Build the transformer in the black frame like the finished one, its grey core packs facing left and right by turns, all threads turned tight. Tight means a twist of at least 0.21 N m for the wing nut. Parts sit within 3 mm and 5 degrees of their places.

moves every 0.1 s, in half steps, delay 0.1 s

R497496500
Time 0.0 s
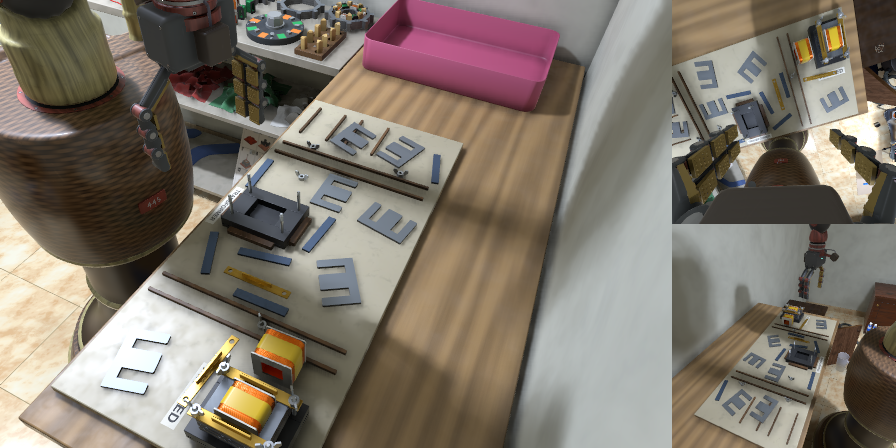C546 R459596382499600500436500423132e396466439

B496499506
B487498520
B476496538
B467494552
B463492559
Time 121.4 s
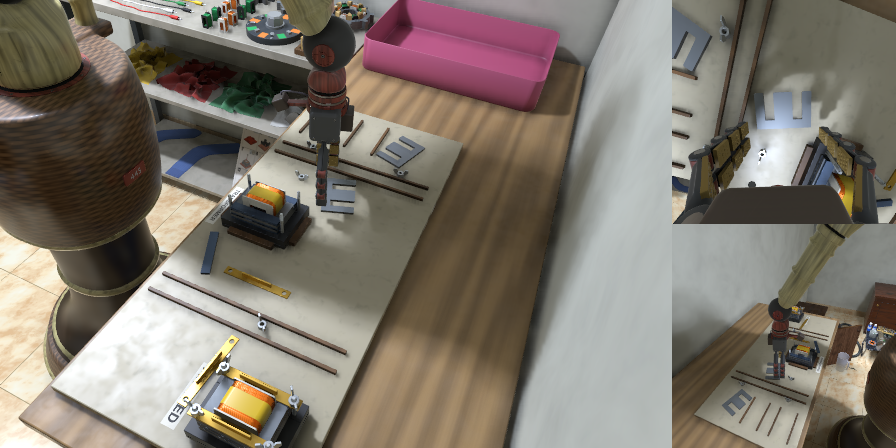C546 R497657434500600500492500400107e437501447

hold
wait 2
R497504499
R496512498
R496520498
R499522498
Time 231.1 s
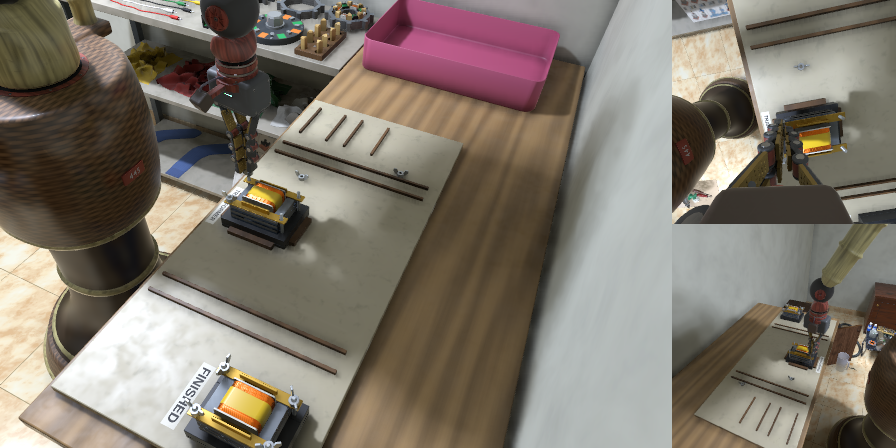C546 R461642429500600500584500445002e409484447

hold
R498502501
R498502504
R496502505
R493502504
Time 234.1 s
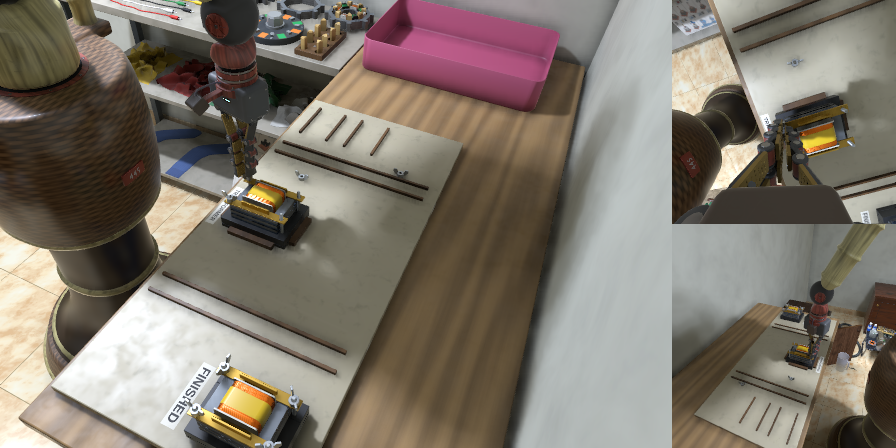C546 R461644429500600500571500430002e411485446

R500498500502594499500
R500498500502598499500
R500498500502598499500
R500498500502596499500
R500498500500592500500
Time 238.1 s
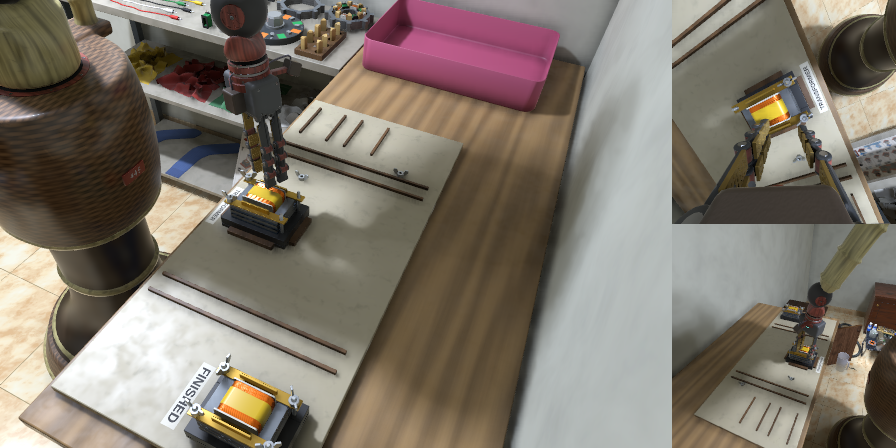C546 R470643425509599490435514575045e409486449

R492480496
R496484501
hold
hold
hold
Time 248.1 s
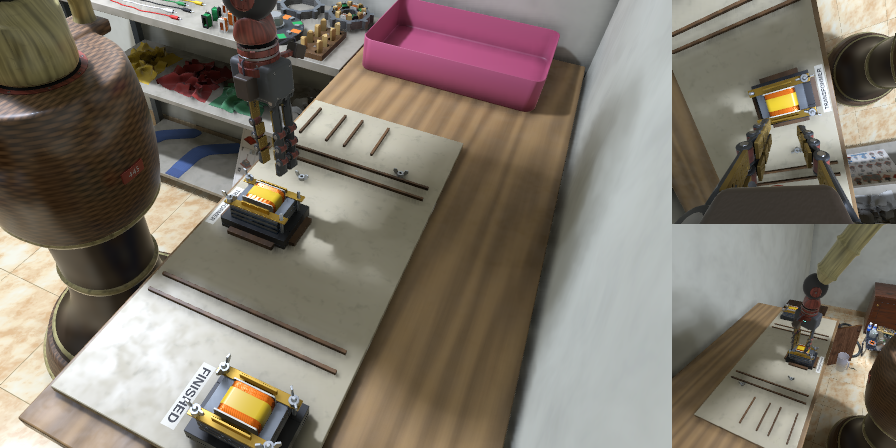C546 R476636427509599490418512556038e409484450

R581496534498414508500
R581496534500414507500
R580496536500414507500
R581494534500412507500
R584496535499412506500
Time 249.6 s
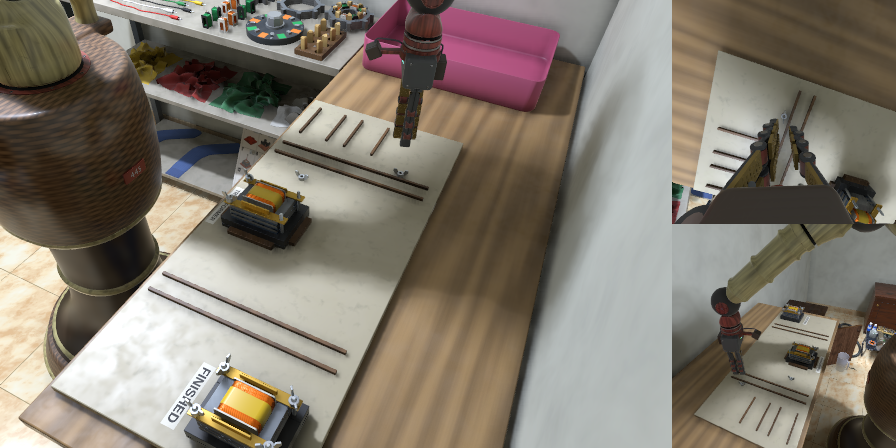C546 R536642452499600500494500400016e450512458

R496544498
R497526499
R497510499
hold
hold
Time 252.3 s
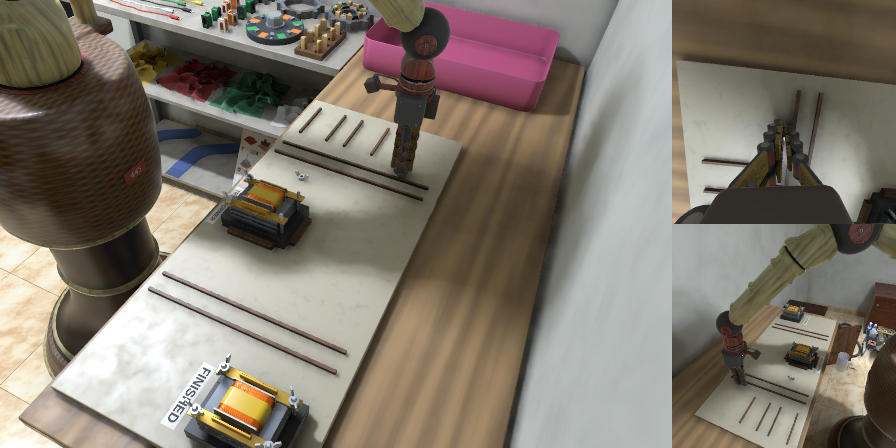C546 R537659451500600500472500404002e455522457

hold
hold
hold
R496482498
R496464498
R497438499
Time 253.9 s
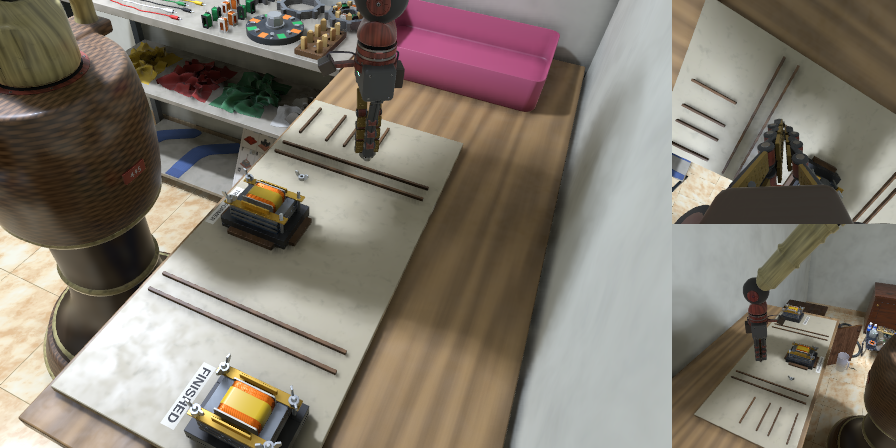C546 R514638436501600500518500402002e435498450

R409488441499446503500
R416488443498450501500
R422490449498454501500
R437504460498464501500
R458518473498474501500
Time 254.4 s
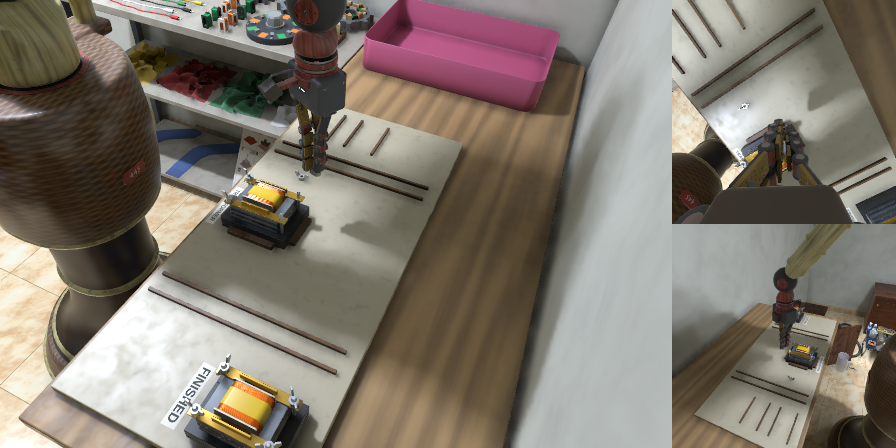C546 R491635421501600501561500421002e421490444

R478526486498486501500
R491522494
R496510498
R497500499500500500500
hold
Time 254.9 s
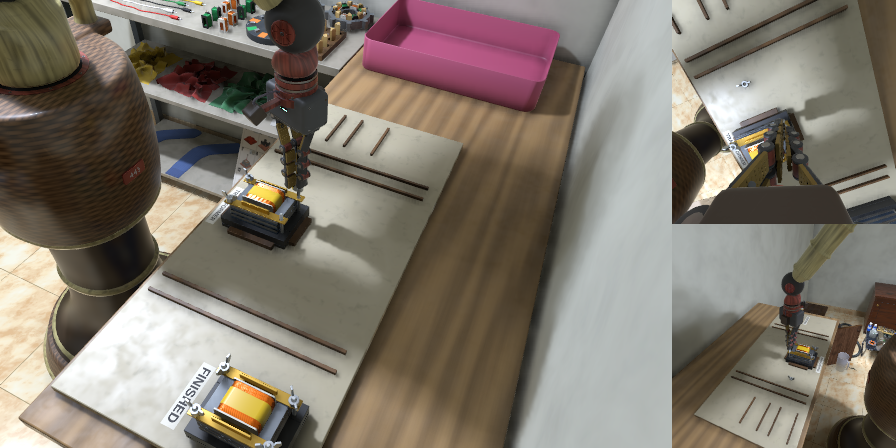C546 R485641418500600500571500429002e421491441

hold
hold
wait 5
R498496501500498500500
R498500501
R497502499
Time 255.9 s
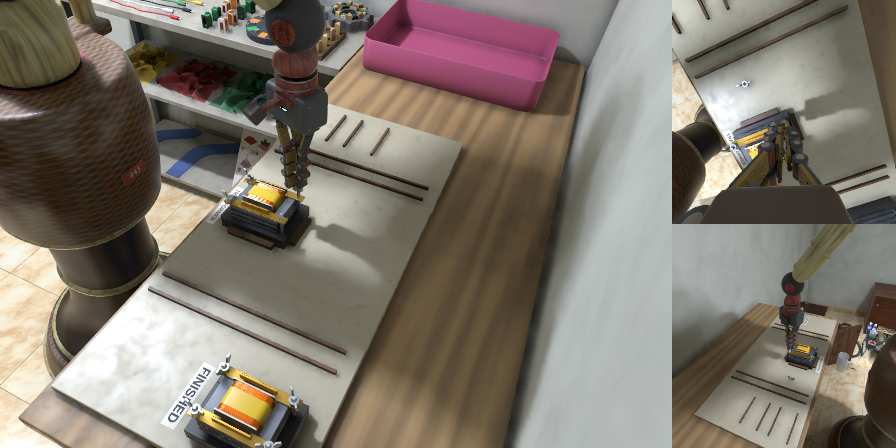C546 R485641418500600500571500430002e421491441

R497502499
R497502499
R497504499
R497506499
hold
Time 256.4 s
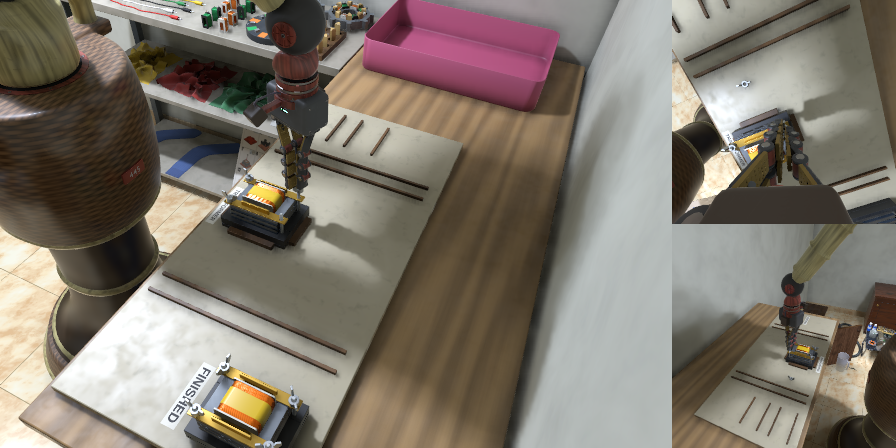C546 R485641418500600500571500430002e422492441

hold
hold
R497504499
R499502498
R497500499
hold
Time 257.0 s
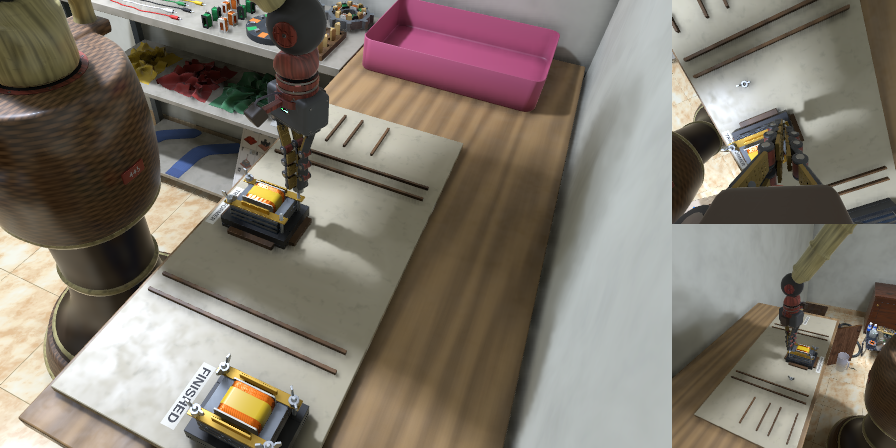C546 R485641418500600500571500430002e422492441

R497500502
hold
R494500502
hold
R493500500
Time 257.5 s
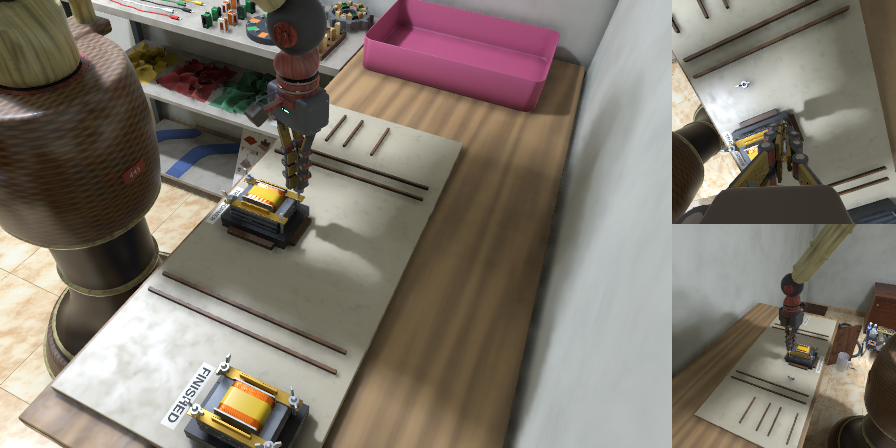C546 R486641418500600500571500430002e422492441

hold
R493500497
R495500496
hold
R499500498
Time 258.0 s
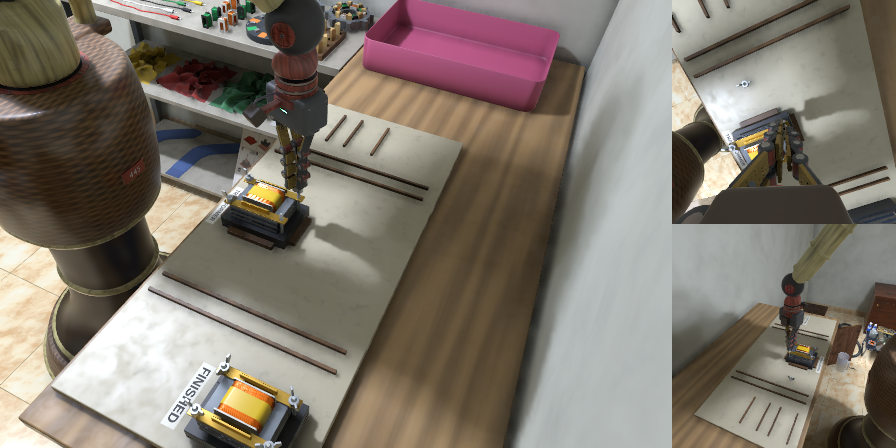C546 R485641418500600500571500430002e421492441

hold
hold
R500500500
R498502501
hold
hold
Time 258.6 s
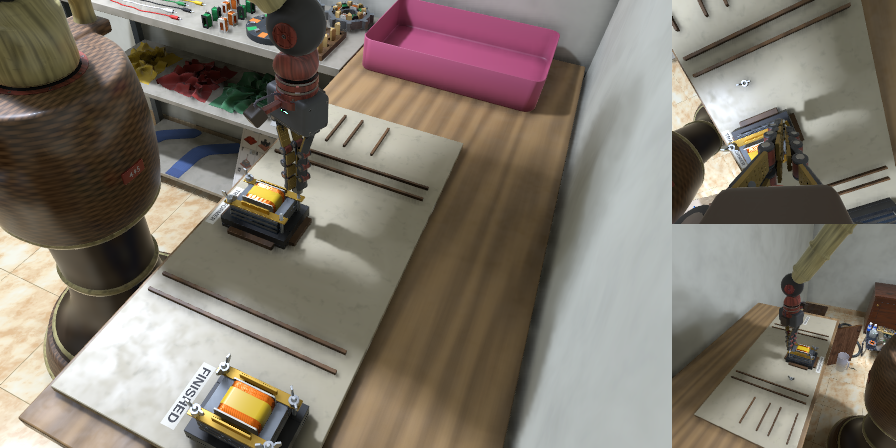C546 R485642418500600500571500430002e422492441

hold
R500500500
R502498499
R503498501
R502498503
R501498504
R499498506
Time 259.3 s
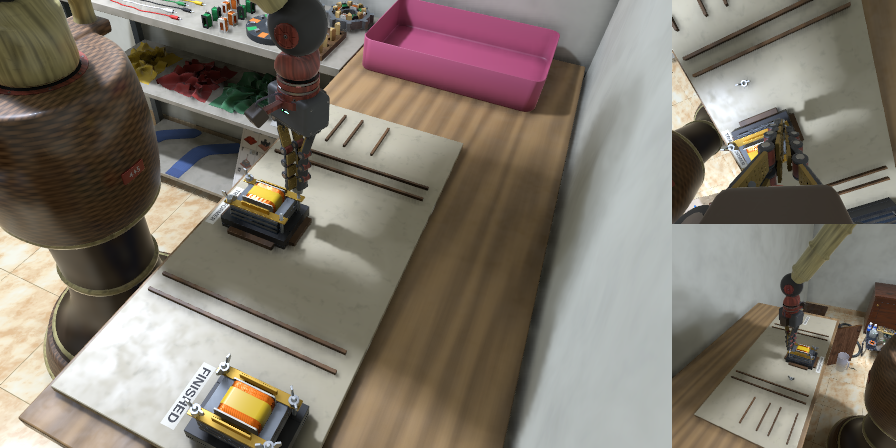C546 R485642417499600500571500430002e422492441

R496498505
hold
R495500503
R496500501
R494500499
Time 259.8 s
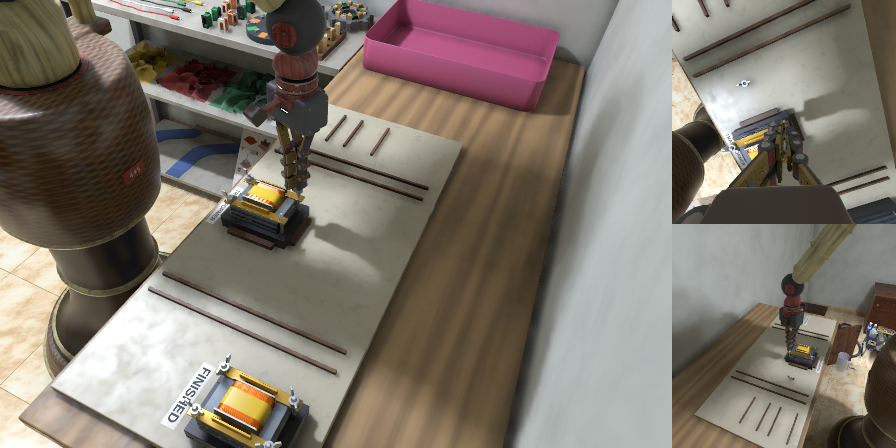C546 R485642418500600500571500430002e422492441

R495500496
R498498497
R501498497
R502496499
R502496499
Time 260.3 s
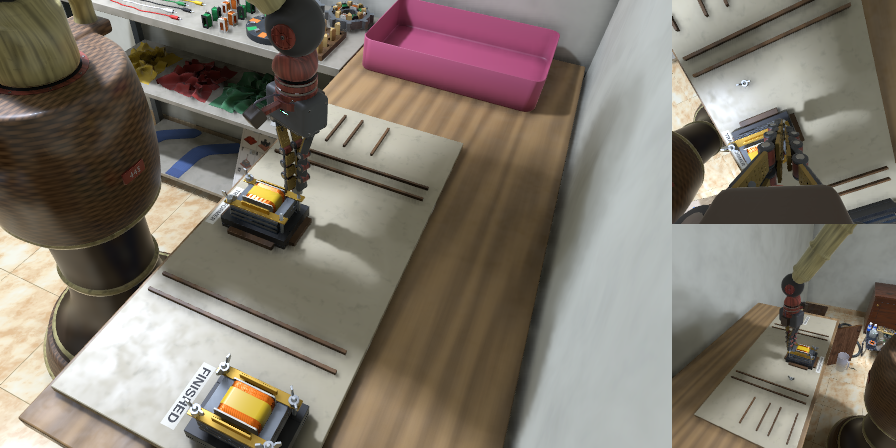C546 R485642418500600500571500430002e422492441

R500498500
R499498503
R498498504
hold
R498498501
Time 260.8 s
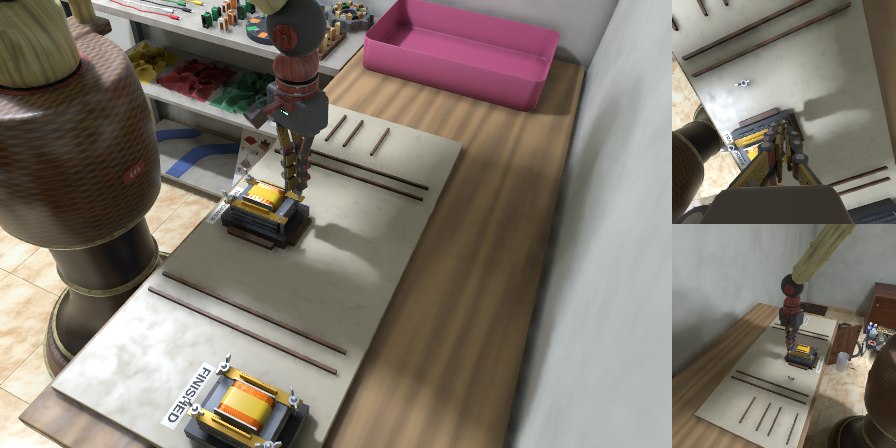C546 R485642418500600500571500430002e422492441

hold
hold
R498502501
R498506501
R498508501
R498506501
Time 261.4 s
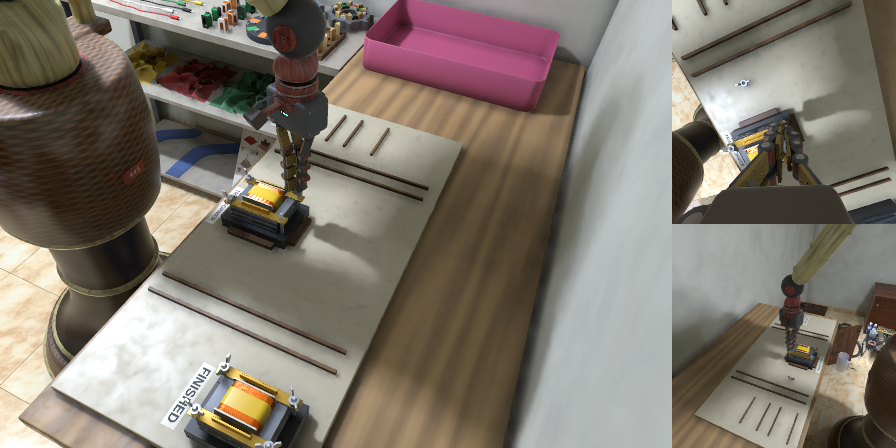C546 R485643418500600500571500430002e422493441

R498504501
hold
hold
R500500500502516499500
R500500500502534499500
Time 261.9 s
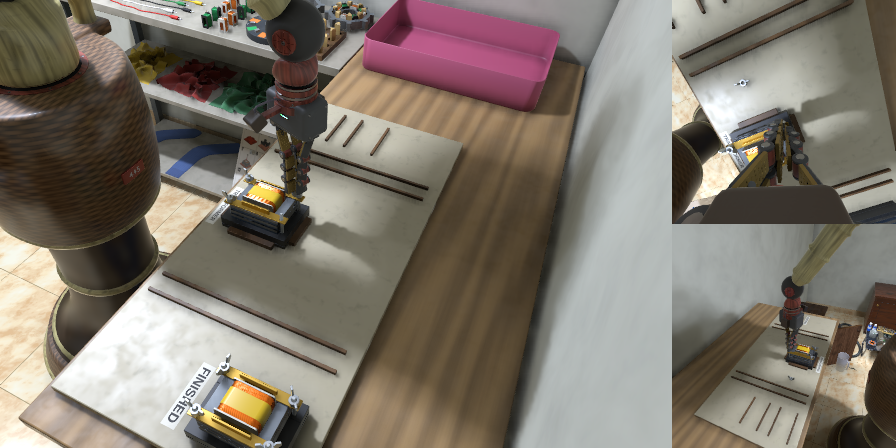C546 R485644418500600500570500429002e423493441

R500500500500560500500
R500500500499582498500
R500500500501586497500
R500500500502576499500
R500500500502556499500
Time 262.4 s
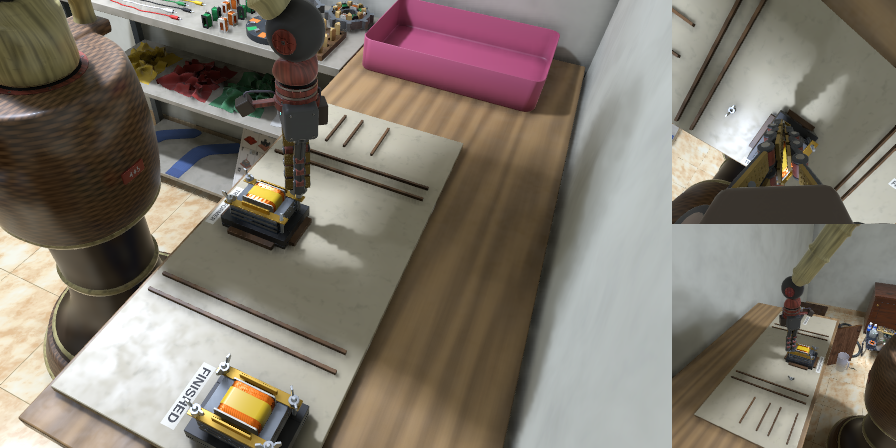C546 R485644418500600500516500401002e423493441

R500500500501534497510
R500500500499516498508
hold
R500500500502502499500
hold
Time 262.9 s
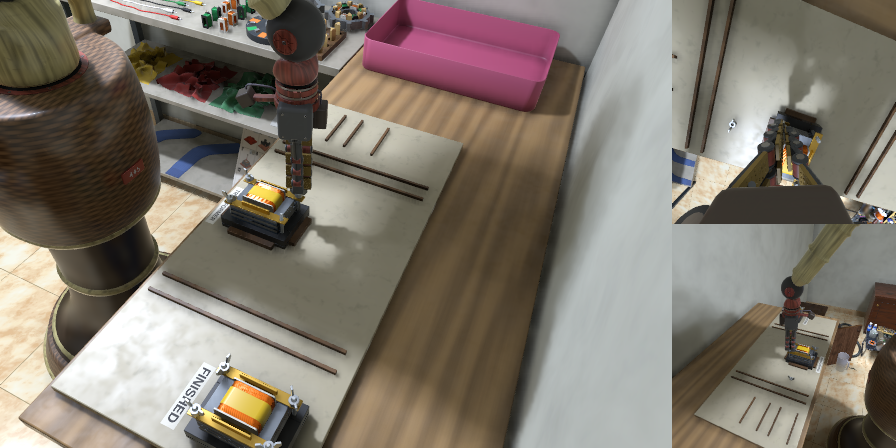C546 R485644418500600500494500400002e423493441

hold
hold
hold
R494492499499500498531
R494486499
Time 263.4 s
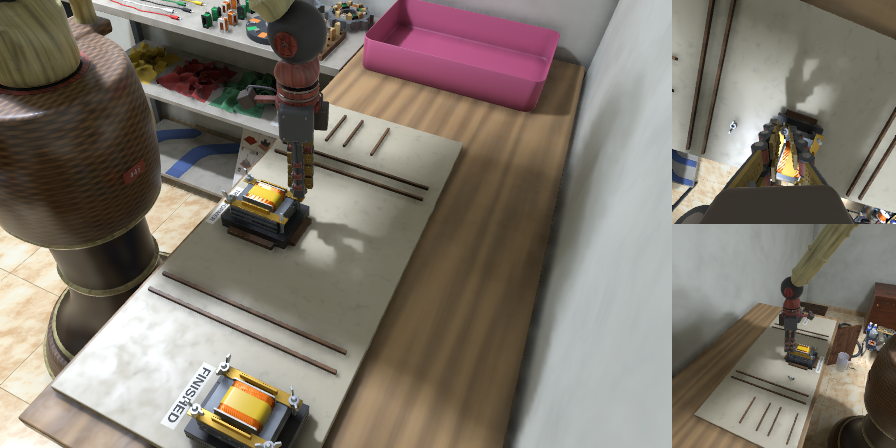C546 R485644418500600500494500400014e423493440

R497480499500496500500
R498484501501484502500
R498492504502468503500
R496496505502444506500
R496494508502422506500
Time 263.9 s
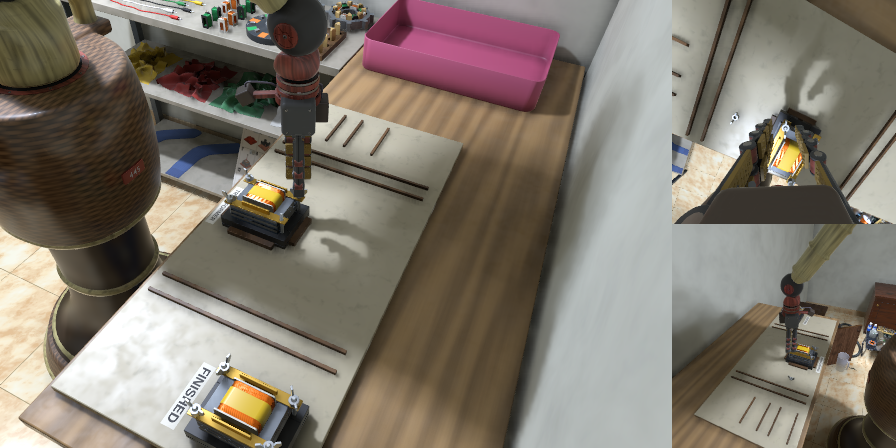C546 R485642418498600501511501401040e422492441

R495494511504410507500
R495494511507406507500
R494494509507404507500
R494496509509408506500
R496496508509420506500
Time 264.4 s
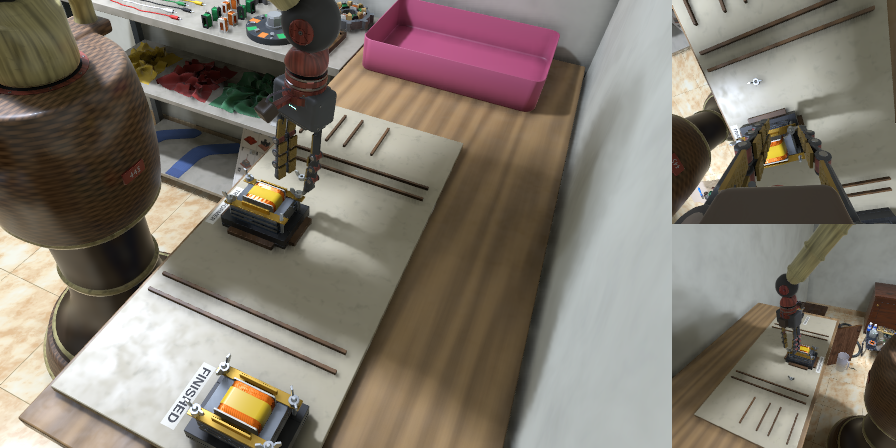C546 R484641421491600502582509443045e424493442

R497496507508436504500
R498496504505456504500
R495498503504474502500
R496504501503488501500
R496510498
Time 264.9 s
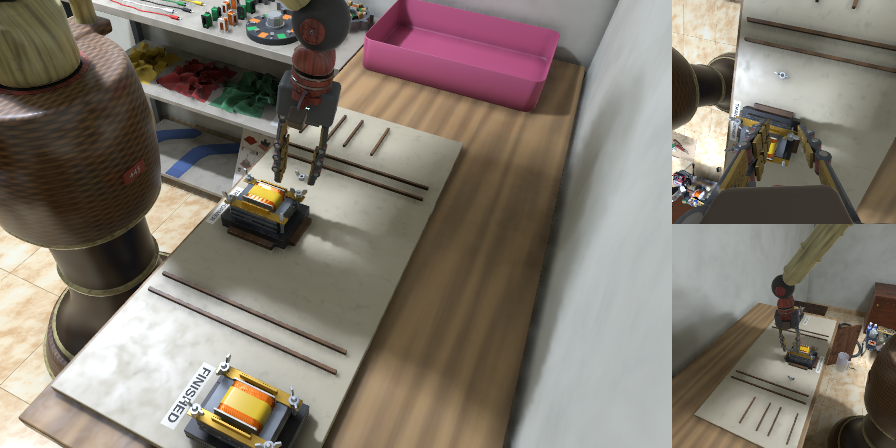C546 R484641423486599502598514485045e427494443

R495508479
R490502461
R480496453
R472496459
R467496476
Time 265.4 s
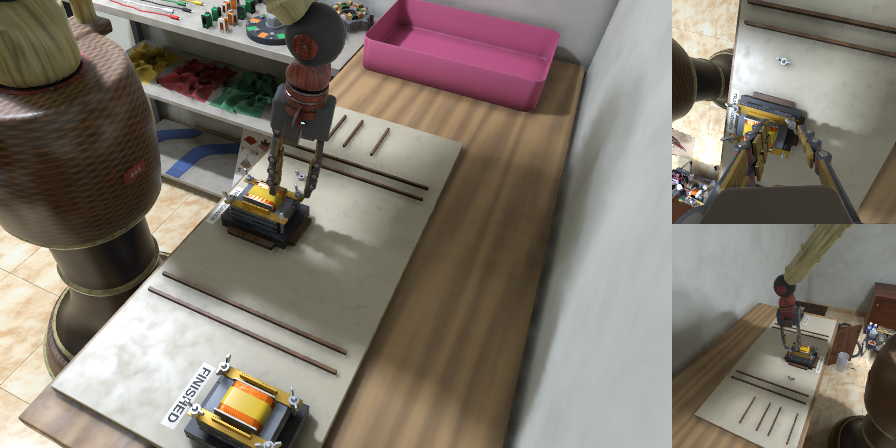C546 R482643415486599503598514485045e427495439

R466498499
R474498515
R485496520
R493488514
R496482505
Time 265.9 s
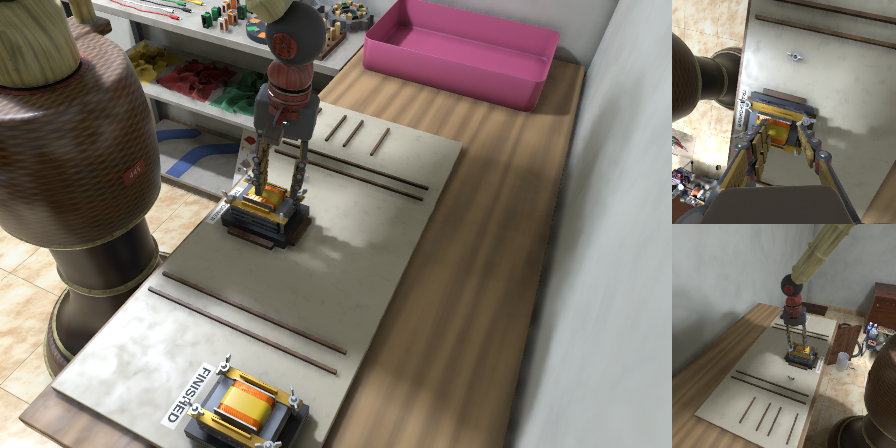C546 R476643416486599502598514485045e423493439

R500484500
R499492498
hold
hold
R514496510
